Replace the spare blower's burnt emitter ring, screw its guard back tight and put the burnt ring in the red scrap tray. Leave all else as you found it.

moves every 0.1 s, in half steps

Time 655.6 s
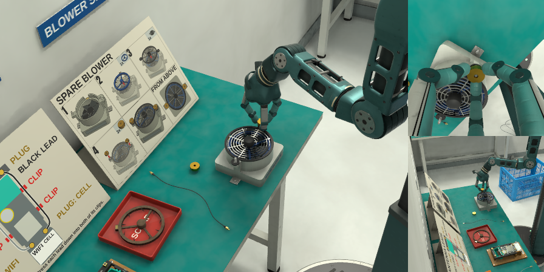C543 R521741518500600500587500451020t500482652i516509653m485509652e577682458

R500498500500528500500
hold
R500498500500504500500
hold
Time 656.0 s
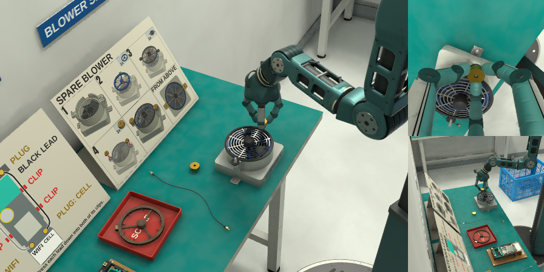C543 R521741518500600500580500440020t500482652i516509653m484509652e577681458

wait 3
R500498498
hold
hold
Rt500507497i491495496m508495496
Rt500501500i499500500m501500500
Rt500499500i501500500m499500500
Rt500498500i501501500m499501500
Rt500498499i501501499m498501499
Rt500498499i502501499
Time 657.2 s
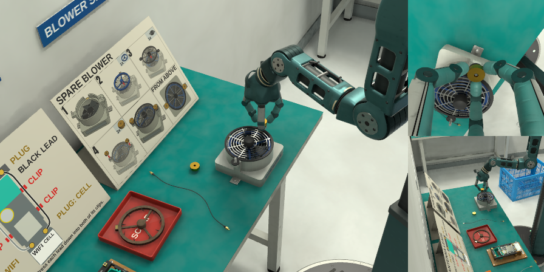C543 R521741518500600500580500440025t500479653i519511653m483510653e577681457

Rt500494500i506503499m494503500
Rt500495500i505503500
Ri503502500
hold
